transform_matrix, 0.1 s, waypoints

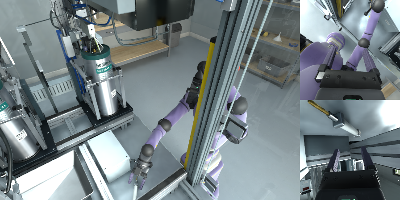R 601 16 881, 68 36 -64, -47 89 0, 55. L 214 -29 1200, 37 14 -92, 56 -82 10, 68. Camera 784 412 1798, -44 -63 -65, -82 58 -1
right matrix: -0.565 -0.465 0.681 0.601 -0.296 0.885 0.358 0.016 -0.770 0.001 -0.638 0.881; gripper: 0.055
left matrix: 0.738 0.563 0.372 0.214 0.553 -0.821 0.143 -0.029 0.386 0.100 -0.917 1.200; gripper: 0.068

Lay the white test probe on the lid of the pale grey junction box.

right matrix: -0.565 -0.468 0.680 0.604 -0.301 0.884 0.359 0.018 -0.769 -0.002 -0.640 0.831
left matrix: 0.744 0.558 0.366 0.214 0.548 -0.824 0.141 -0.028 0.381 0.096 -0.920 1.200
